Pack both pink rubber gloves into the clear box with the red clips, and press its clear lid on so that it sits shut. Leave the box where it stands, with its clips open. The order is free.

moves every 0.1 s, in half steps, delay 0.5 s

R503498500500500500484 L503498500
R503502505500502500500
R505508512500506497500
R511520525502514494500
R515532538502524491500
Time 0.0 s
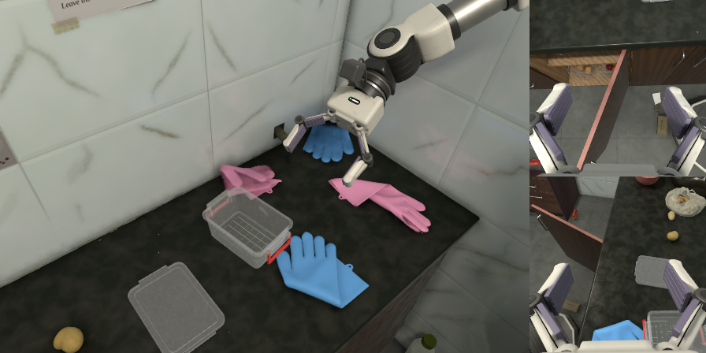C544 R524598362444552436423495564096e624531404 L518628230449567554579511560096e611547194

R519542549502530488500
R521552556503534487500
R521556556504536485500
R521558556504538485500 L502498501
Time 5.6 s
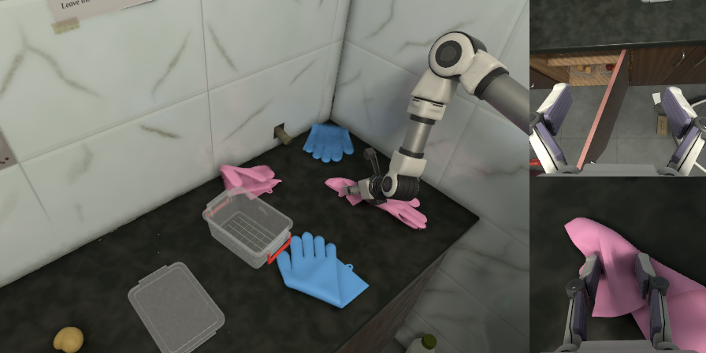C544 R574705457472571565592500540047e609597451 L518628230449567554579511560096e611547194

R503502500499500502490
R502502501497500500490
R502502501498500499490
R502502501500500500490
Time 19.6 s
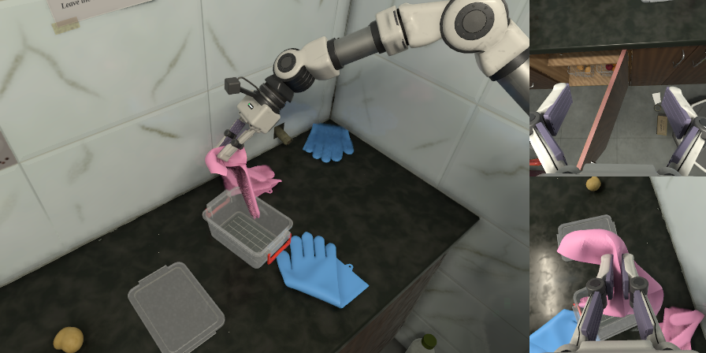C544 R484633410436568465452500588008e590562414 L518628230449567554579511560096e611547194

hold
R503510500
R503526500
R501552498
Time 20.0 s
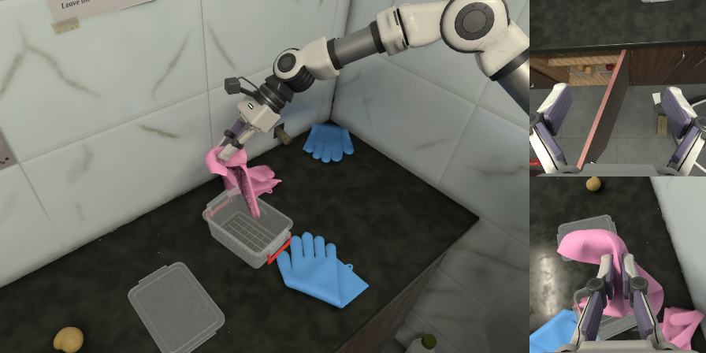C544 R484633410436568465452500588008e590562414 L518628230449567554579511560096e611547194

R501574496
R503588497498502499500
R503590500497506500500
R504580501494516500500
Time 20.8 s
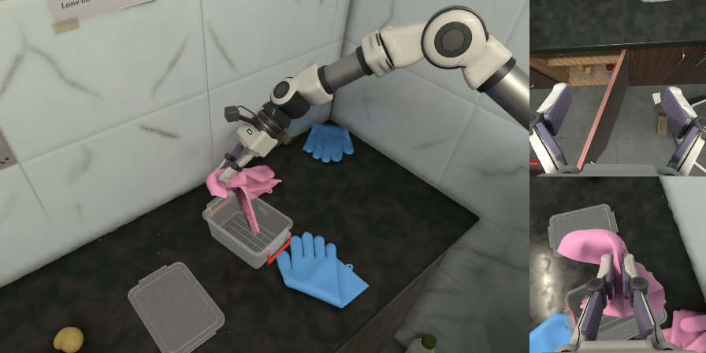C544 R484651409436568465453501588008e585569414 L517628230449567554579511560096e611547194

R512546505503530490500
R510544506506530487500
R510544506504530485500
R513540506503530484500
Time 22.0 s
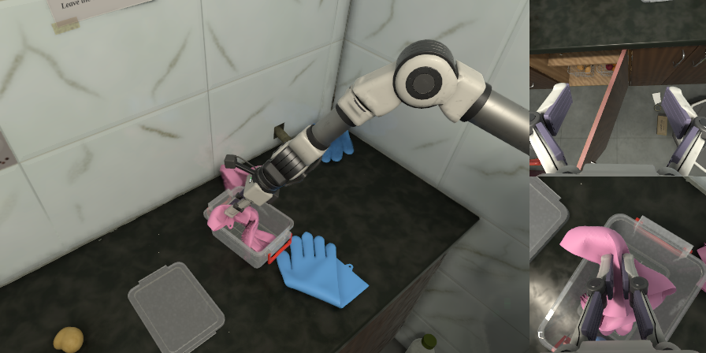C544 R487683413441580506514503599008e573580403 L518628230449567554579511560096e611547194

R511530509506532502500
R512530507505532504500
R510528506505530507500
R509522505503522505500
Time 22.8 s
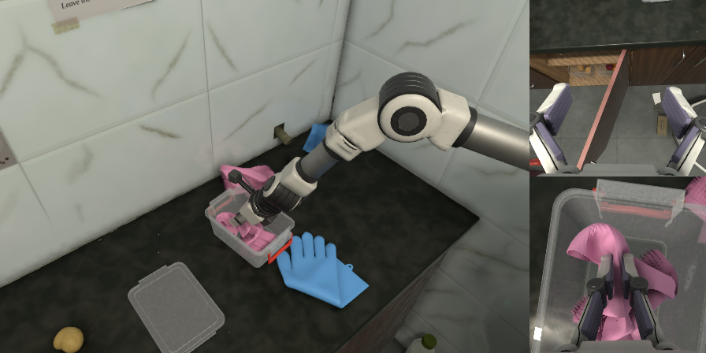C544 R490697417452581533556499583008e566590393 L518628230449567554579511560096e611547194

hold
hold
hold
hold
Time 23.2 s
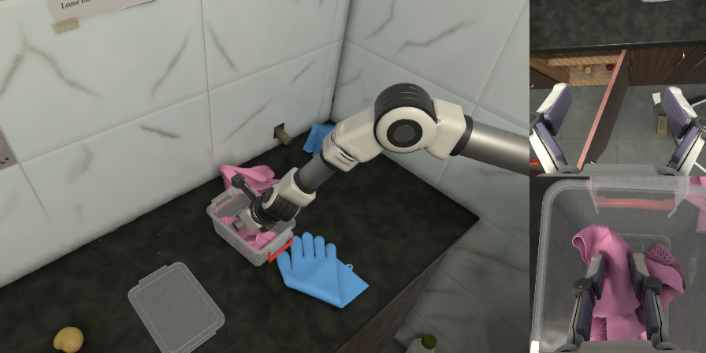C544 R491700417454580539563499578036e565594390 L518628230449567554579511560096e611547194

R507498501
hold
R506500502
hold
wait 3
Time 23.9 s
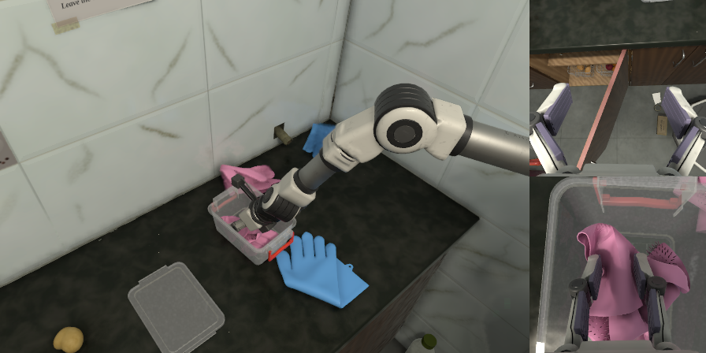C544 R491700417454580539563499578036e565594390 L518628230449567554579511560096e611547194

R507486498
R508472496
R509452495500500503500
R514436493502498504500
R515416492505494507500
R515410497506488508540
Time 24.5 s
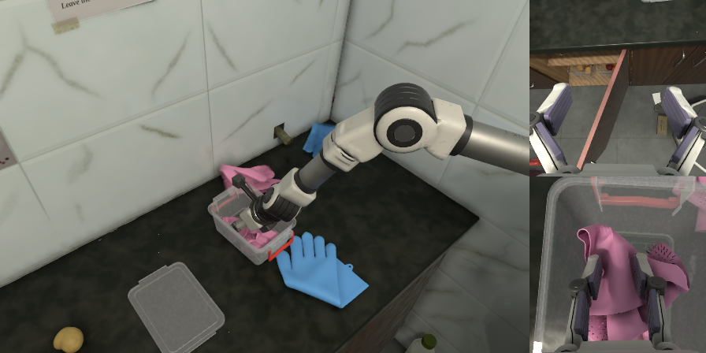C544 R491700417454580539563499578036e565594390 L518628230449567554579511560096e611547194

R515422526506480505540
R515444557503472503540
R513470584498472499538
R515488601495472496500
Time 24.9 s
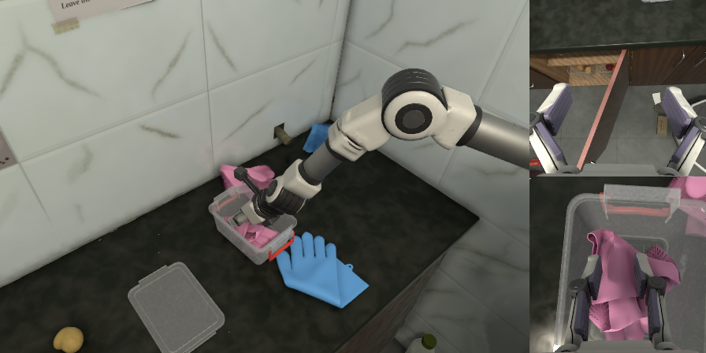C544 R492691416452579539563500578036e567585391 L517628230449567554579511560096e611547194

R516498605494474498500
R518502604496472502500
R518510596499472507500
R518522594501472511500
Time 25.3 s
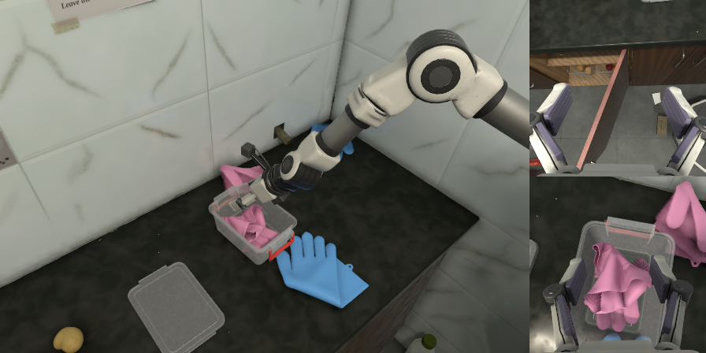C544 R495675421444575535551499586077e575572399 L518628229449567554579511560096e611547194

R513536578502474510500
R505544562505476509500
R499538536506484508500
R496526515505492507500
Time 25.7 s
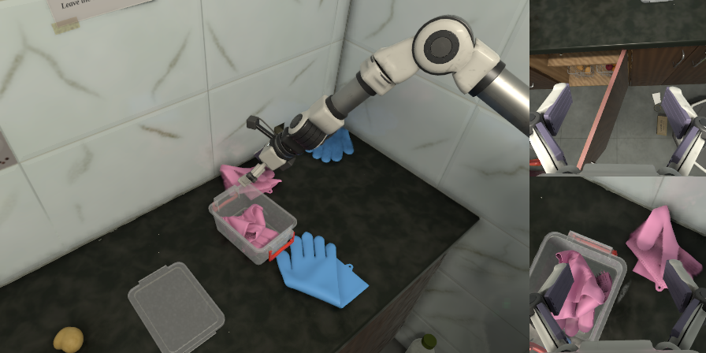C544 R497674442439577520533501595096e586576422 L518628230449567554579511560096e611547194

R499510502503496503500
R503502497
hold
hold
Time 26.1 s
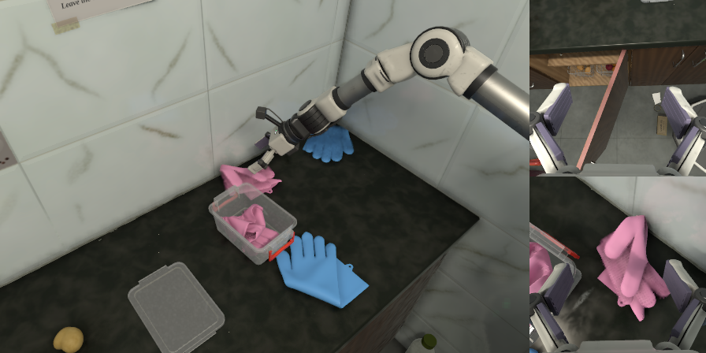C544 R500681460432573508513502599096e591588434 L518628230449567554579511560096e611547194

hold
hold
R501498496
R501496493
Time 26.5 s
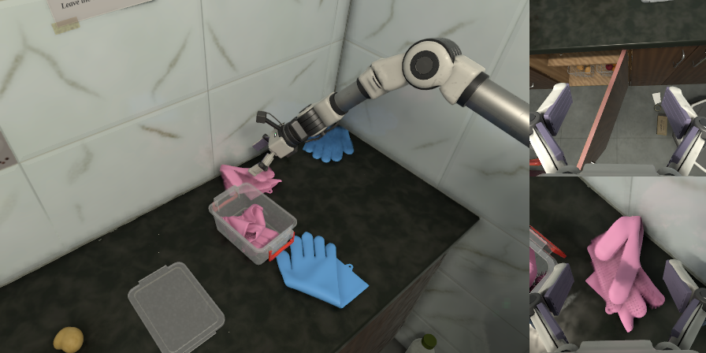C544 R499685462430571506508500600096e590592435 L517628230449567554579511560096e611547194

hold
hold
hold
R498510499
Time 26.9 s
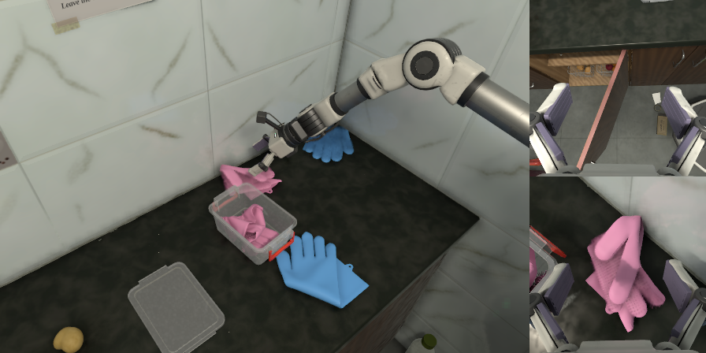C544 R499685462430571506509500600096e590592435 L518628230449567554579511560096e611547194

R496526499500496500500
R487548500500492500500
R483564501502490501500
R487566500502492501500
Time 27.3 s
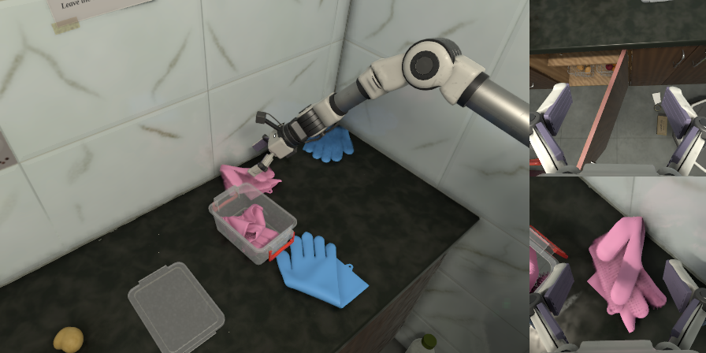C544 R499685461430571506509500600096e590592434 L518628230449567554579511560096e611547194

R496560499500496500500
R501544498
R504528498
R504512498
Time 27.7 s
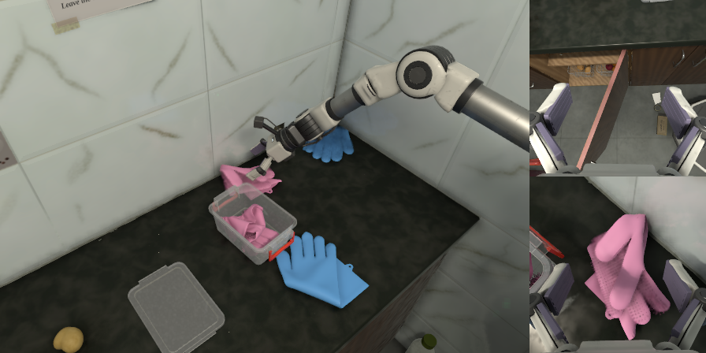C544 R497691461430571504506500600096e586598432 L518628230449567554579511560096e611547194

R504504498
hold
R504496498500500500460
R504496498500500500460
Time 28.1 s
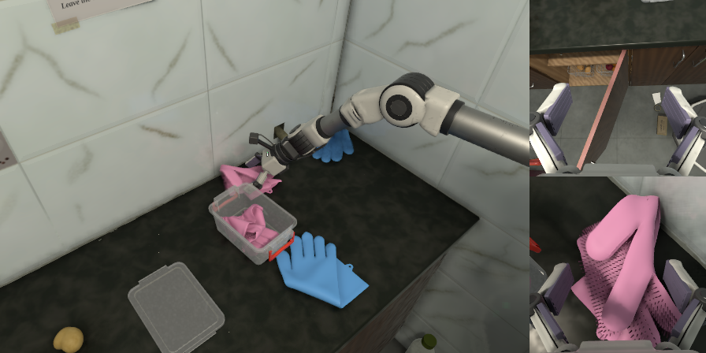C544 R495704462430571501502500600096e581611429 L517628230449567554579511560096e611547194

R504498498500500500460
R503498497500500500460
R503498497500500500490
R503504500500500500490
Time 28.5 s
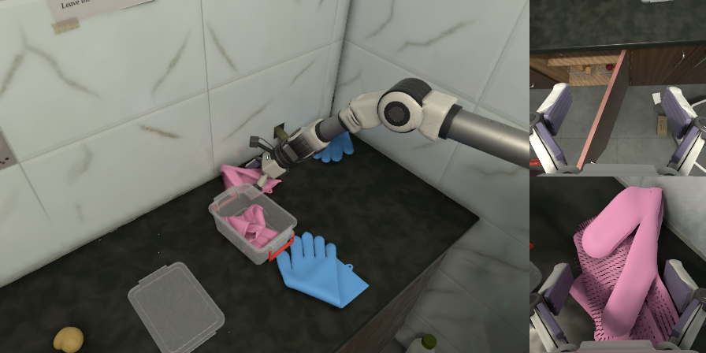C544 R495706462430571501502500600096e581613428 L518628230449567554579511560096e611547194

R503504500500500500490
R503502500500500500490
R504502498500500500490
R504504498500500500490
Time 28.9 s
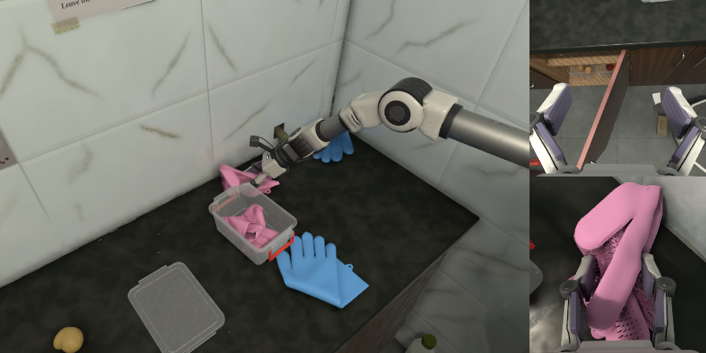C544 R495705461430571501502500600044e581612428 L518628230449567554579511560096e611547194

R504504498500500500490
R504506501500500497490
R504506501500500497490
R504506501500500500490
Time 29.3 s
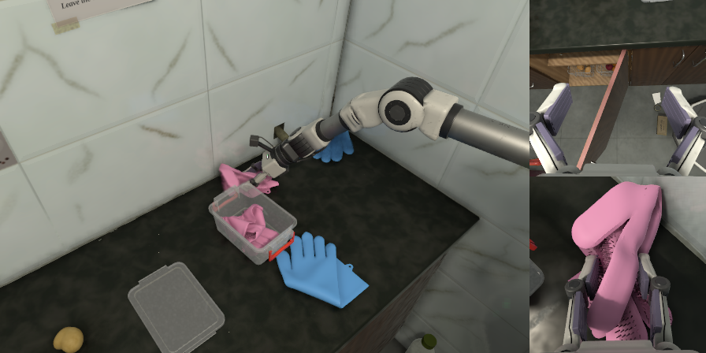C544 R495705462429571501502500600041e581613428 L518628230449567554579511560096e611547194

R504506501500500500490
R504506501501500498490
R504506501501500498490
R504506501500500497490
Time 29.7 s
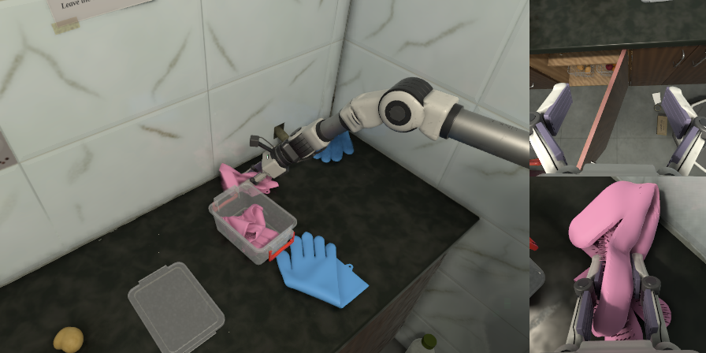C544 R495705461429571501502500600026e581613428 L518628230449567554579511560096e611547194

R504506501498500499490
R506508500500500500491
hold
hold
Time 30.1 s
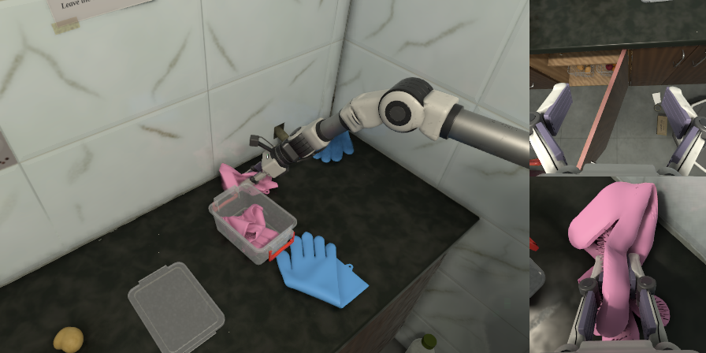C544 R494705461429571501501500600020e581613428 L518628230449567554579511560096e611547194

hold
R504506501
hold
hold
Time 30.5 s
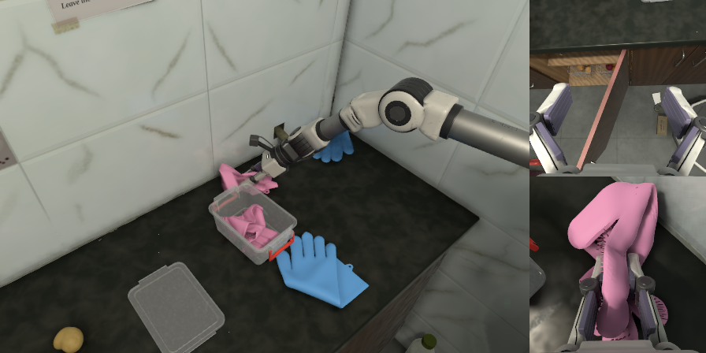C544 R495705461429571501501500600019e581613428 L518628230449567554579511560096e611547194

hold
hold
hold
hold
hold
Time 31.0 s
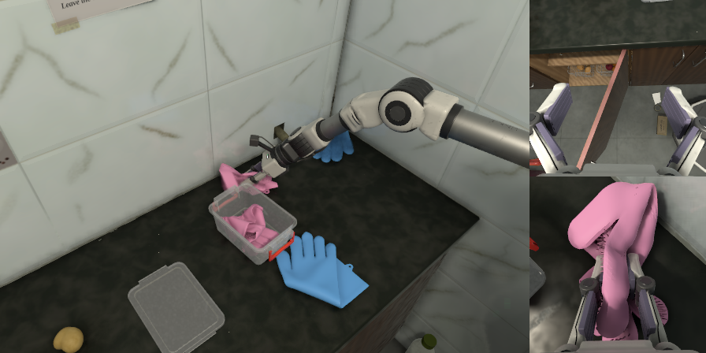C544 R494705461429570501501500600019e581613428 L518628230449567554579511560096e611547194

R503494500500502497500
R500476500500504497500
R498446496500506500500
R496416489500510503500
R500396479499512502500
R503388469500512500500
R508390457498512499500
R512400448497514497500
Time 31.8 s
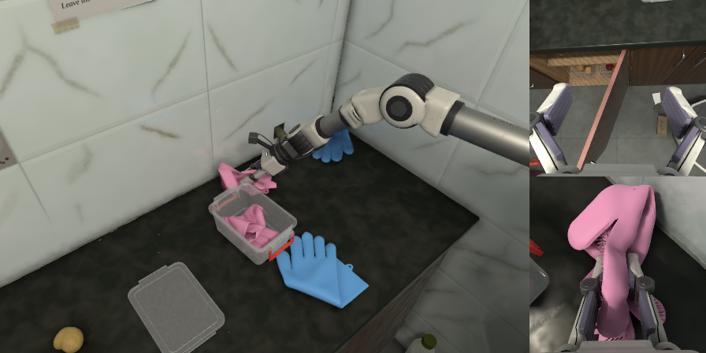C544 R494701461430571502503501600018e581610429 L517628230449567554579511560096e611547194

R514432455497512497500
R511462468500510497500
R508476478501510498500
R508478478500508497500
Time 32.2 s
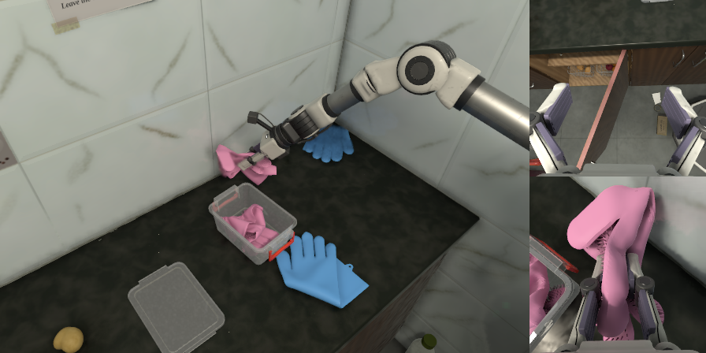C544 R493680457429570507512501599018e586592430 L518628230449567554579511560096e611547194

R512478476500508497500
R512476476500508497500
R513480475501510496500
R513486459502520494500
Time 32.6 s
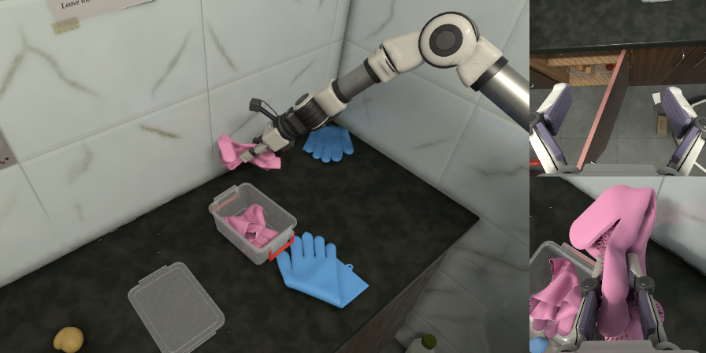C544 R495667449431572512520502598017e591577429 L518628230449567554579511560096e611547194

R513496441502532494500
R509510424502538494500
R508528416503540497500
R508534413501538498500
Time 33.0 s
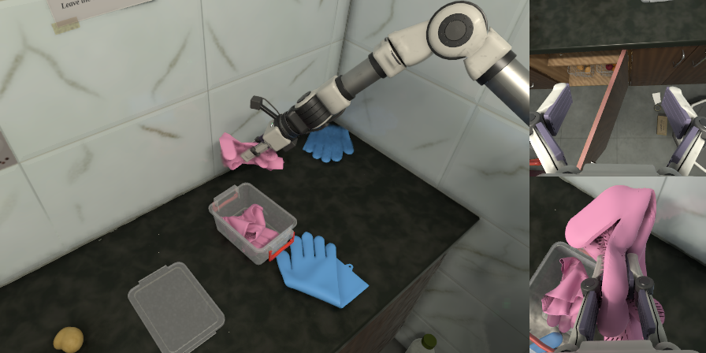C544 R497663445434573516525502597017e593572427 L518628230449567554579511560096e611547194

R512528414500534500500
R515516432500526500500
R514504455500516500500
R511500478499508502500
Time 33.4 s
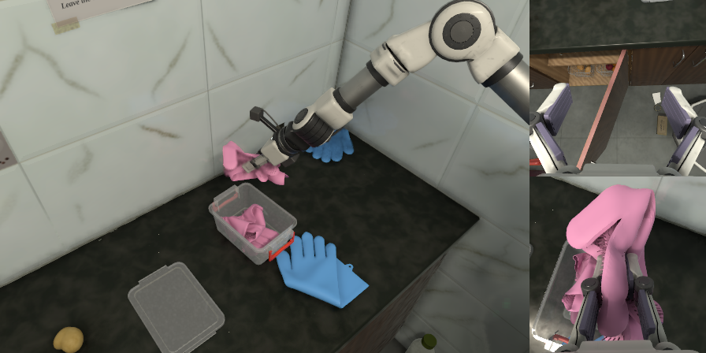C544 R499664432442576530546500589016e587566415 L518628230449567554579511560096e611547194

R507498495499504502500
hold
hold
hold
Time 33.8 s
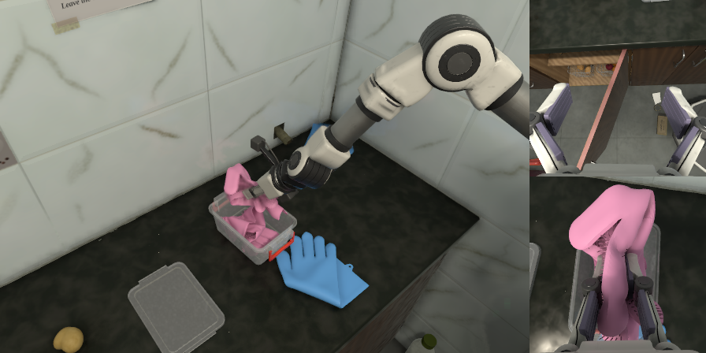C544 R500669415450575543564499577016e577565393 L517628230449567554579511560096e611547194

hold
hold
R503498505
R503498505
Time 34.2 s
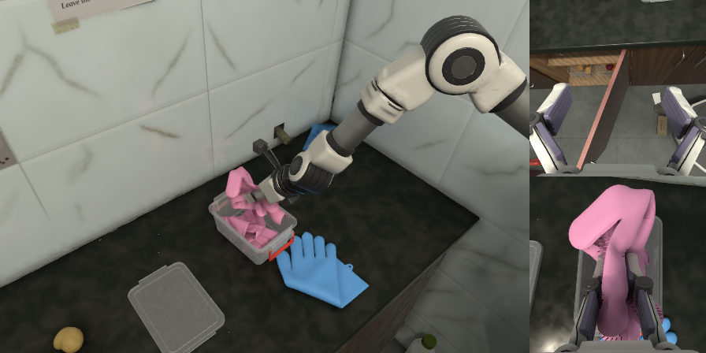C544 R501669414450575543565500576016e577565390 L518628230449567554579511560096e611547194

hold
hold
hold
hold
R502510501498502499500
